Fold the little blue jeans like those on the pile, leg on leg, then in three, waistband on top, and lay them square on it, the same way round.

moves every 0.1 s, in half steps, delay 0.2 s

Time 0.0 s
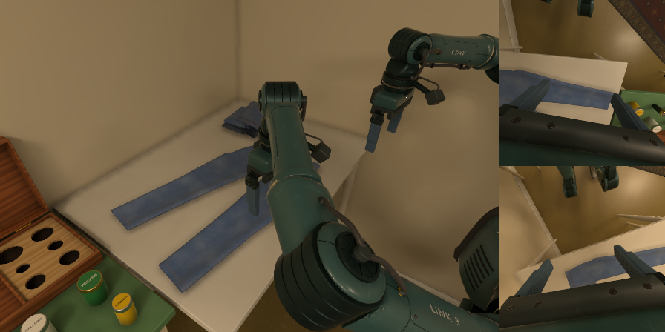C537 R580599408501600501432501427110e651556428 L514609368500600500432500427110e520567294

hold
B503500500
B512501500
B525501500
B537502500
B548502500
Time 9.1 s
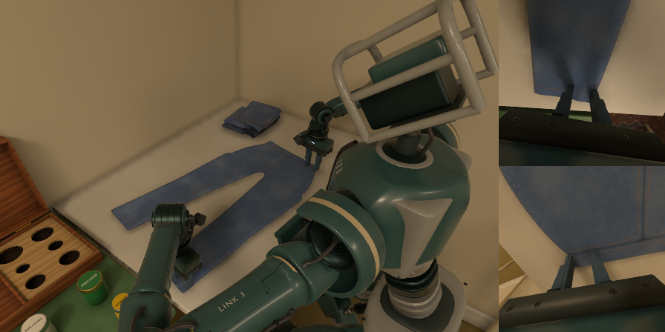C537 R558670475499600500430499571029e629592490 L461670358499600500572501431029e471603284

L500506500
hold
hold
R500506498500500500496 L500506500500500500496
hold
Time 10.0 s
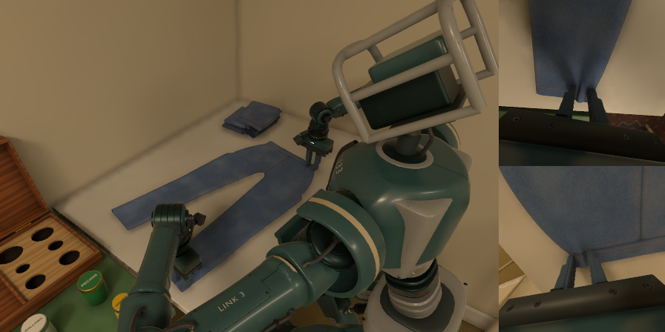C537 R558670475499600501430499571023e629592490 L461670358500600500572501431023e471603284

R502506500
hold
R502506500500500500496 L502504498498500498496
L502506498
hold
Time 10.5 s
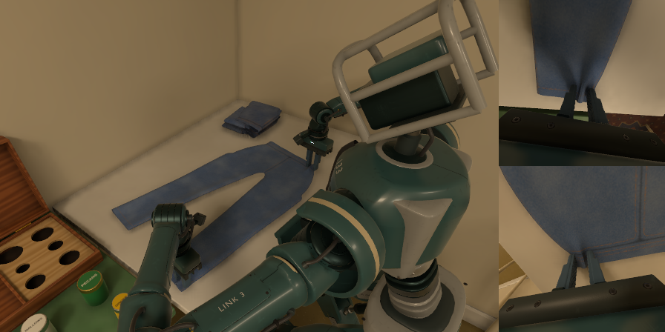C537 R558670475500600500430500571020e629592490 L461670358499600501572501431020e471603284

hold
R502506500500500498496 L500506500500500500496
hold
hold
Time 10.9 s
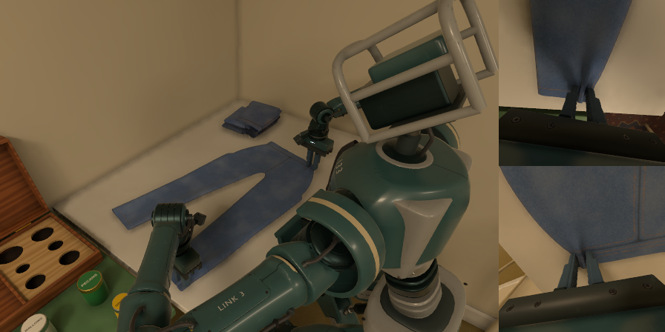C537 R558670475499600500430499571016e629593490 L461670358500600500572500431016e470603285

hold
R502506500500500498496 L500506498500500498497
L500506498500500498506
L500506498500500500490
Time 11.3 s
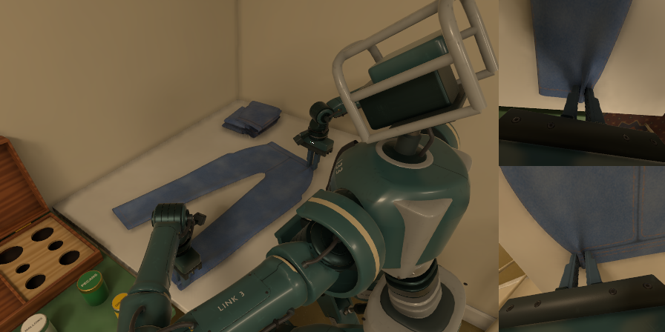C537 R558670475499600500430499571010e629592490 L461670358500600500572500431010e470603285

hold
R500506500500500500497
hold
hold
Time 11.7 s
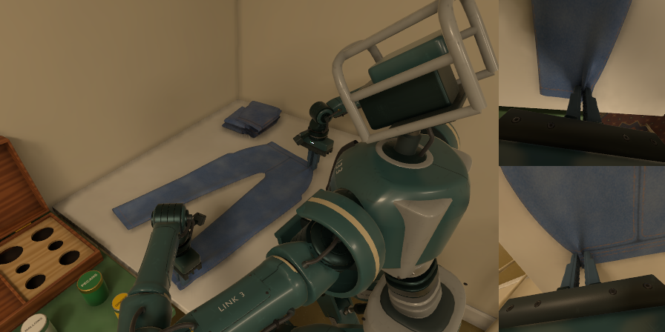C537 R558670475499600500430499571009e629592490 L461670358499600501572501431006e471603284

L502508498498500498510
R502504502500500498497 L502506498498500498497
L500506498500498500495
R502506500 L500506500500498500500
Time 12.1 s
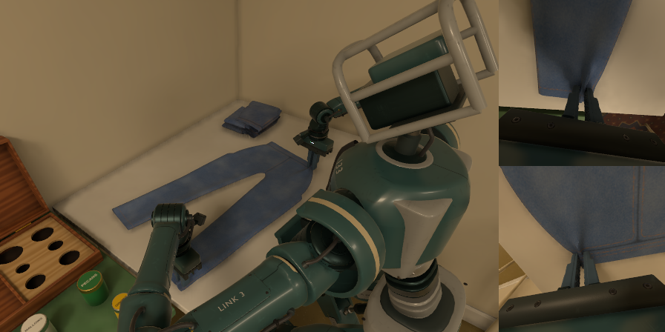C537 R558670475499600500430499571008e629592490 L461670358500600500572500430015e470603284

hold
hold
hold
hold
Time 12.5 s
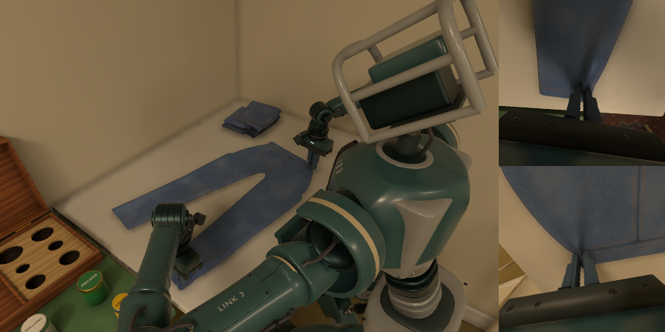C537 R558670475499600500430499571008e629592490 L461670358500600500572500431007e470603284

hold
hold
hold
hold
hold
hold
hold
hold
hold
hold
hold
hold
hold
hold
hold
hold
hold
hold
hold
hold
hold
R502508500
hold
R502506500
hold
L500508498
hold
L500506498
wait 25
R502502502 L500502498
R502500502498500498500 L500496500498502498500
R502494502 L500486500
R500486502 L498472502
R498476502 L495458505
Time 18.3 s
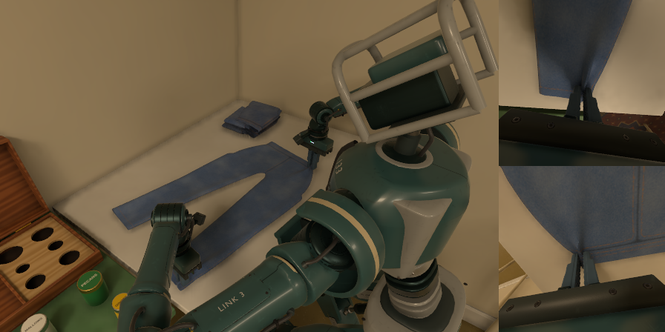C537 R558669475500600500430500571008e629592490 L461669358500600500572499430007e470603285

R495470507 L490448510
R492466510 L485442515
R489464514 L477438521500502500500
R485464517 L473438528
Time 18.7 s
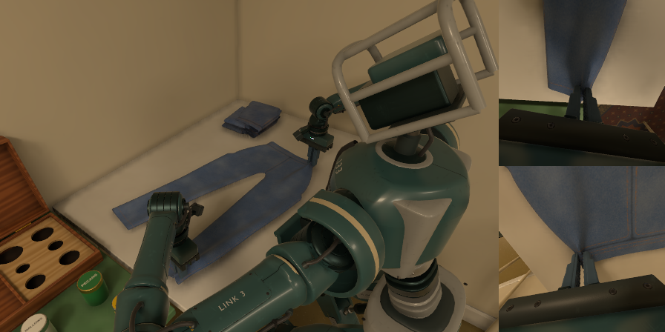C537 R557665475500600499430501571008e630591490 L460661359500600499572499430007e470602285

R482464522 L466438535
R478468525 L461444540
R477472527 L458450545e479462549
R473474530 L454458547500502500500e480460555
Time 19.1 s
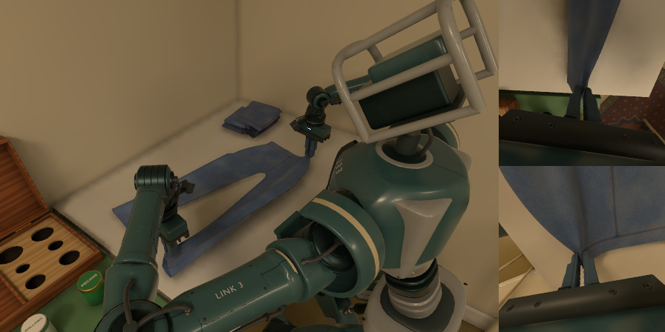C537 R554656480500600499430501571008e627588490 L454647366501600500571499430007e465595293

R472478532 L451464550e482464554
R470482534 L447472555
R470488534 L445478555
R472492532e472490501 L449486553
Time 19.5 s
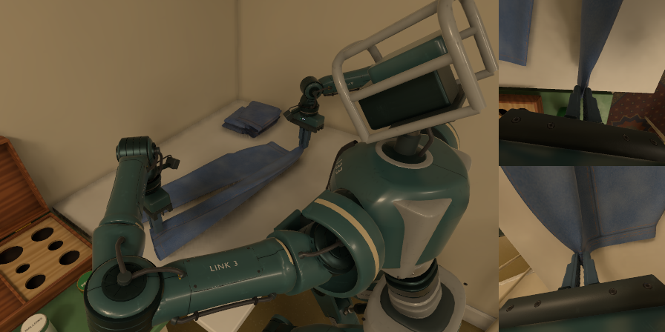C537 R549652485500600499430501571008e624586490 L445639375501600499570499429007e462589302

R475496527e476490501 L456494545500502502500
R478498523 L462498538
R483500518 L471500530
R488500512 L479502520
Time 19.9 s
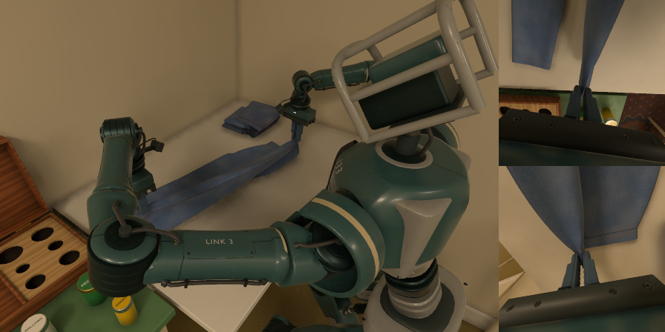C537 R542650492500600499430501571008e616584491 L434636387501600499570499429007e458585317

R493500507 L488502510
L495500505
hold
hold
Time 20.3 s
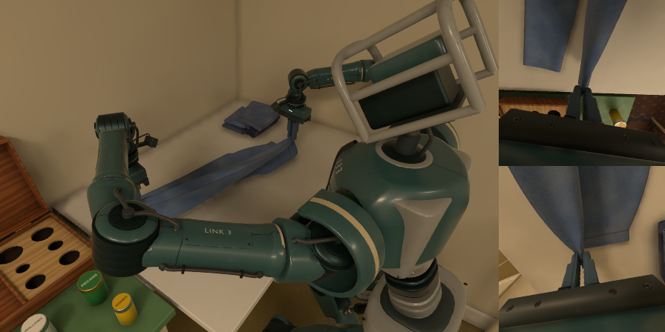C537 R540650494500600499430501571008e615584491 L430636390501600499570499428007e458585321

hold
hold
hold
hold
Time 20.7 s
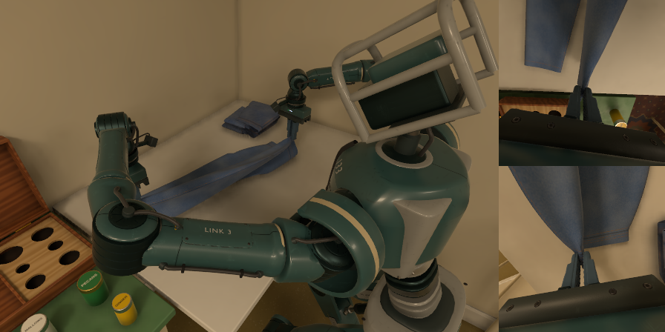C537 R540650494500600499430501571008e615584491 L430636391500600500570499428007e458585321

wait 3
R499496504502500500500 L494496503
R497494507 L491492506
R492496512500500498500 L485496515
R487502515 L478502523500502502500
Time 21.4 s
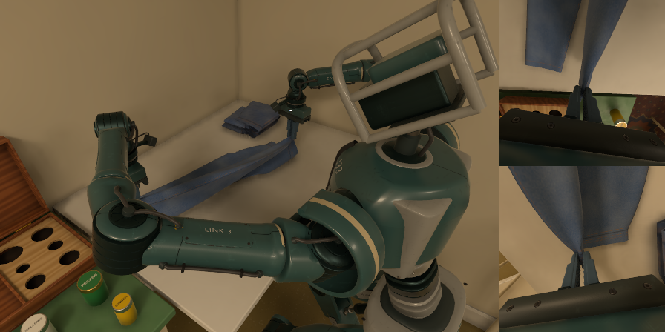C537 R539649494500600500430500571008e615584491 L429636391500600500570500429007e458585321

R481506520497500496500 L468510533
R480508522495500495500 L462516538
R477512527495500493500 L457524543
R477518527495500493500 L457530543500502500500
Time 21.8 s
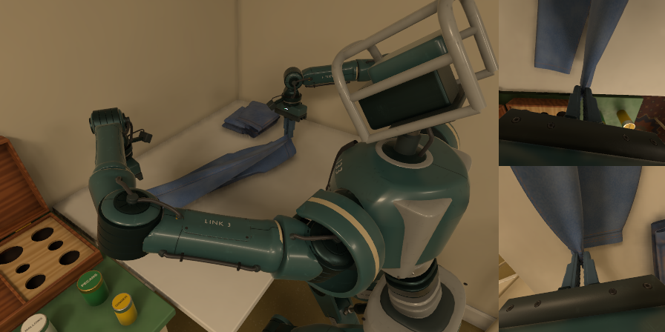C537 R536650498502600498430503571008e611584491 L424637396500600500569500428007e457585327

R477520527495500495500 L459536542
R478522525495500495500 L461540540
R482526522495500495500 L464546535
R483528519497500494500 L467550531500502502500
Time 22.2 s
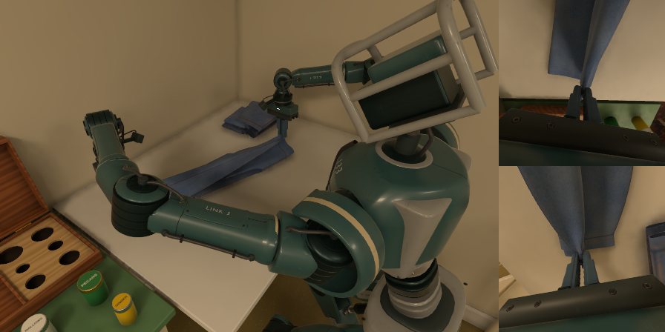C537 R531653503507600494430509571008e602586491 L416643405500600500569499427007e456588341

R487530517497500494500 L473554528
R489530514495500493500 L478554523
R492532510495500495500 L483554518
R493528507495500495500 L486552511500502500500
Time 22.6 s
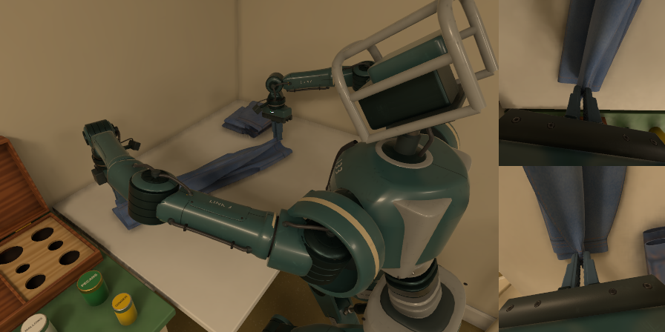C537 R528660507512599489431516570008e593591491 L409656412500600500568500427007e458597355

R499524504 L491544506
R498520502497500496500 L494534503
R500514502 L498522502500500502500
R500508500500500498500 L498514500
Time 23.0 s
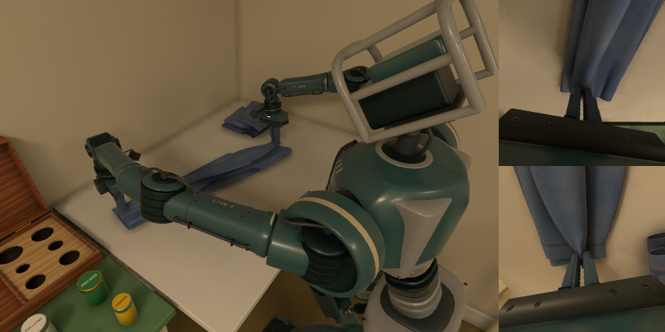C537 R527665508514598487431519570008e589594490 L407664414501600500567500426007e459602360

L498506498
L500502500
hold
hold
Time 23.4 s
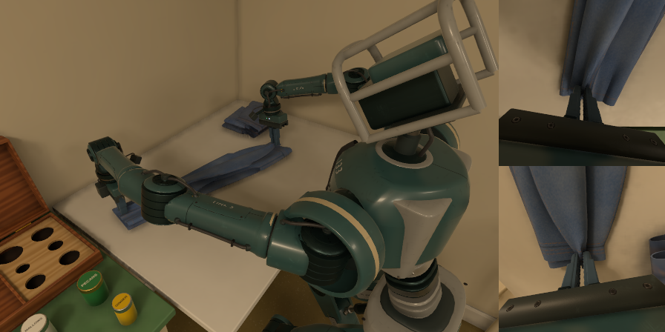C537 R527666508515598486432520570008e588595490 L407667414500600500567500426007e459604361

R502500500 L500498498
R502498500500500498500 L502494498
R504494497498500498500 L503486495498500498500
R505490495498500498500 L505480493
R509486492497500496500 L509474492497500496500
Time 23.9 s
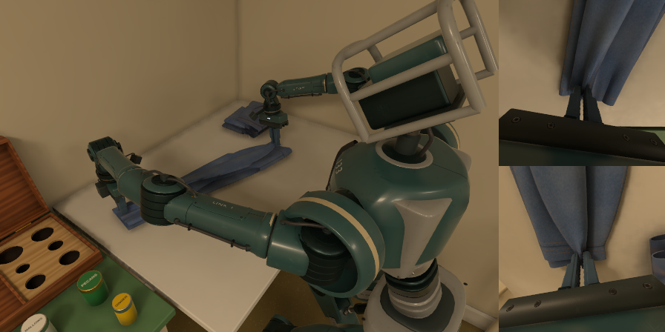C537 R527666508515598486432521570008e588595490 L407666414500600500567500426007e459603360

R510482488497500494500e502484498 L512470488497500496500
R510478488495498495500 L514462487497500494500
R511474486495498495500 L517458482495500495500
R513476485495500495500 L517456484495500495500e501468484
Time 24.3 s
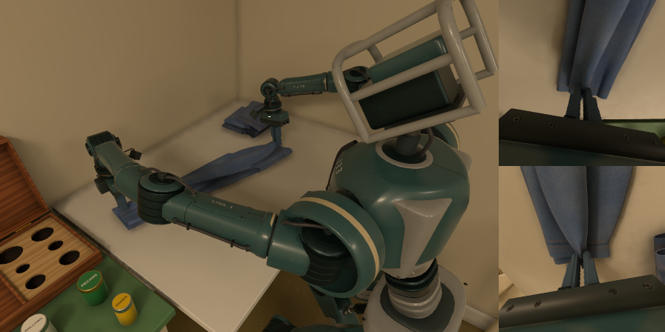C537 R529663506518597484432524570008e589593490 L409660412502600498567497426007e458599357

R515474485495500495500 L519456482495500495500
R517474482495500493500 L521454480493500493500
R519474480493500493500 L522456477490500492500
R519476480492500491500 L524458475490498490500
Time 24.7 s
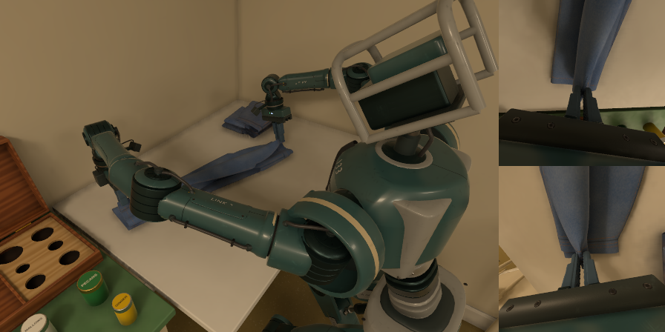C537 R531658503521596481433528568008e590591490 L412652409506600495567493426007e458594354

R521478480492500491500 L528460474490498490500
R520480478492500491500 L529464472490498490500
R522482475490500492500 L531472470490498488500
R524484475490500490500 L534480465488498488500
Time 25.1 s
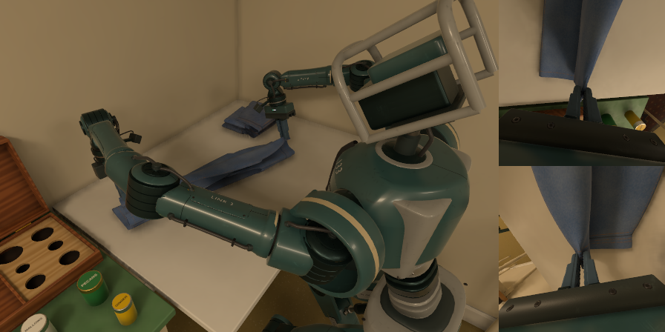C537 R536653498527593475435536567008e593589490 L418642403513598488567482428007e458589351

R524488475488500488500 L536488465487500486500
R520494476487498484500 L533498469487500484500
R515500483487500484500 L524508477487500484500
R503506493490500488500 L510518490490500490500
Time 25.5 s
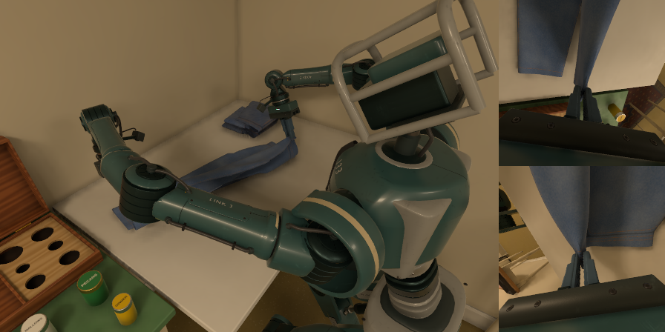C537 R540650494533589469437545564008e594589490 L425639397521596481566472430007e457587347

R495510505492500491500 L499522504493500493500
R490512510495500495500 L490522512
R488510512495500497500 L486520513497500496500
R492508510 L490514510
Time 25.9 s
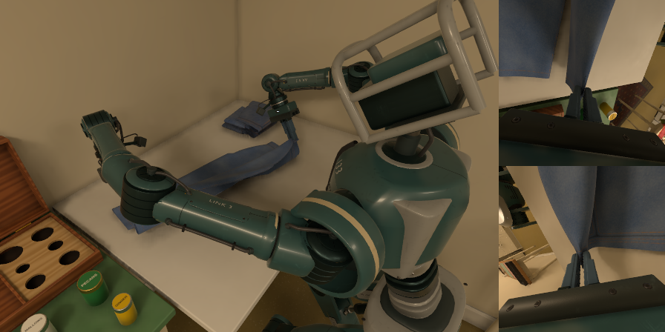C537 R541651492540584463442555560008e590591490 L427642395528592474563461432007e457590349

R493504505500500498500 L493510507
R498502502
hold
hold
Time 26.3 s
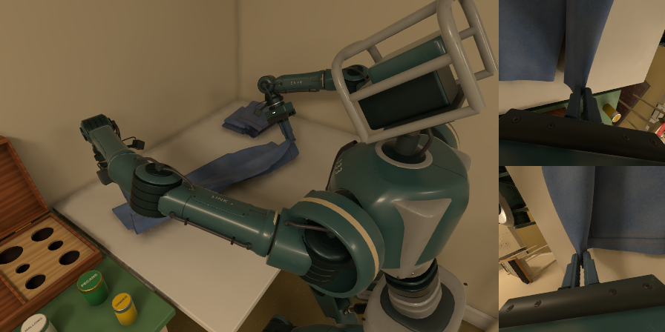C537 R539652494542582461443557559008e586593489 L425645397530591473562459433007e458593355

hold
hold
hold
hold
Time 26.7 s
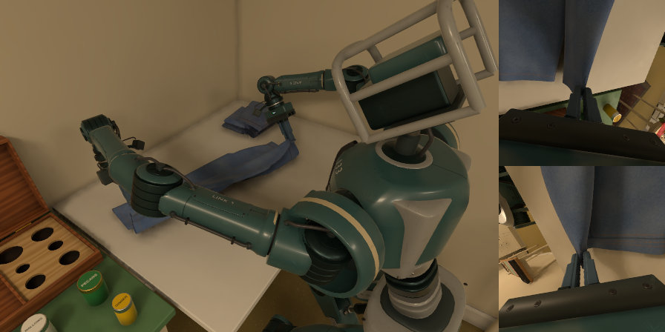C537 R539653494542582461443557559008e585593489 L425645397530591473562460433007e459593356

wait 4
R498502502 L498502502
L496504503500500502500
R496506503502498502500 L493510505503500504500
R497508505503500504500 L489514508505500505500
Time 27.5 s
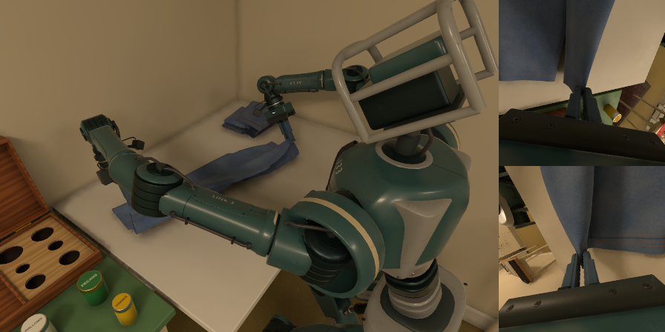C537 R539653494542582461443557559008e585593489 L425646397529592473562460433007e459593356

R495510507505500505500 L486520513505500507500
R494514509505500507500e504492499 L485524515506500509500
R492514510505500507500e500496500 L483526518508500509500
R490516510505500507500 L483526518510502510500
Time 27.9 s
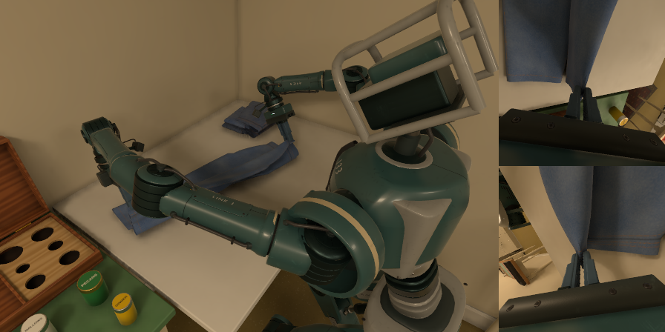C537 R538655495540584463441554560008e585594489 L423649399526594476564465432007e459594356

R490518512507500507500 L483526518510502510500
R490516512508500509500 L483526516510502510500
R490514512508500509500 L481526516510500510500
R488514512508500509500 L481524518510500512500
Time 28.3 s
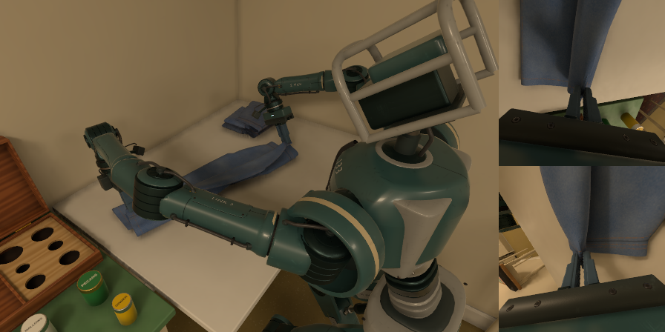C537 R536658498535588468438547563008e586593489 L419655403518597483565475429007e458596356

R488516512510500508500 L481524520510502512500
R488516512510500508500 L481524520510502512500
R489514514508500511500 L481524520510502510500
R487514515508500511500 L481524520510500510500
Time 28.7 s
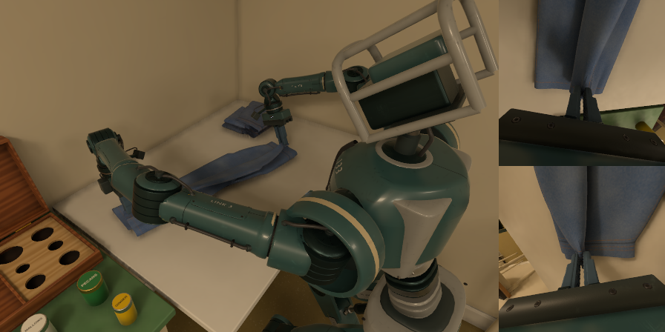C537 R533662501529592474435539566008e587594490 L415660407510599490566486427007e458598356

R487514515508500509500 L479522520510500508500
R487514515510500508500 L479520520510500508500
R488510512508500509500 L481516518508500509500
R492508510505500507500 L484510513505500507500
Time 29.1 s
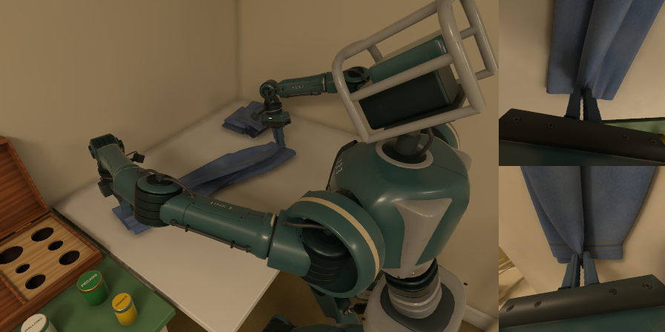C537 R531664503523595478433532567008e587594490 L411664411504600496567494426007e458600356

R495506507 L489506508
R497504505502500502500 L495504505502500502500
L496502503
L498500500500500502500
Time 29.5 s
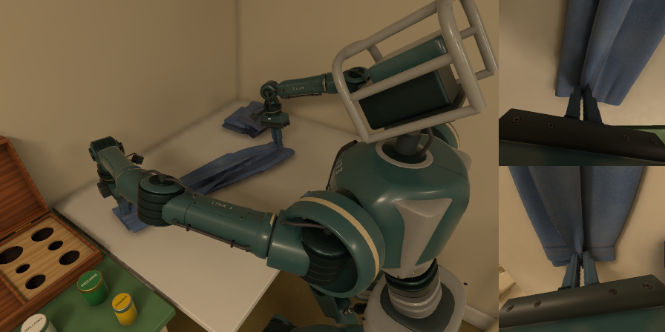C537 R529666505519596482432527568008e588595490 L409667414500600500567499426007e458602358

hold
hold
hold
hold
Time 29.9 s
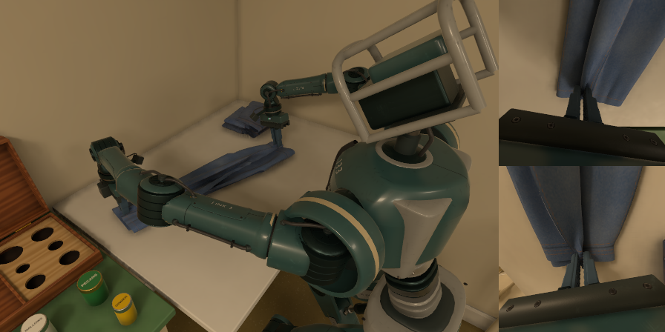C537 R529666505519597482432526568008e588595490 L408667414500600500567500426007e458602358

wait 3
R500500500500500500510 L500500500500500500511
R500498500500500500520 L500498500500500500521
hold
R500498500500500500518 L500498500500500500521
R500496500 L500498500
R500496500500500500507 L500498500500500500510
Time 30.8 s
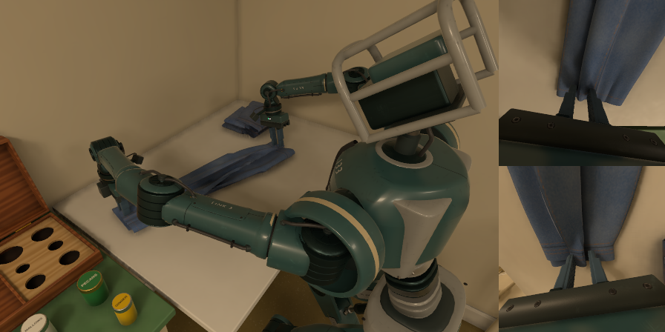C537 R529666505519597482432526568032e588595490 L408666414500600500567500426030e458602358

R500496500 L500496500
hold
R500498500
hold
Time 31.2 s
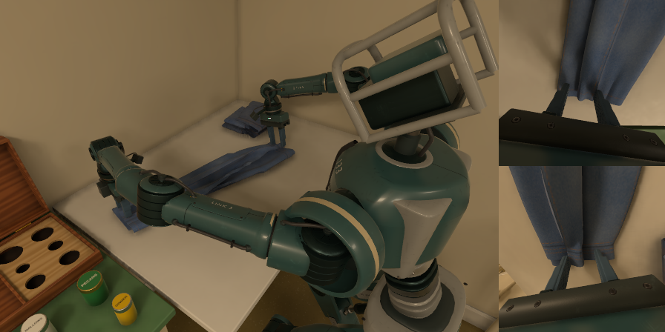C537 R529665505519597482432526568044e588594490 L408666414500600500567500426045e458602358

hold
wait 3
R500500498503500504500 L502500500502500502500
R502498498507500507500 L502498498505500503500
R504498497514500511500 L503496493508500509500
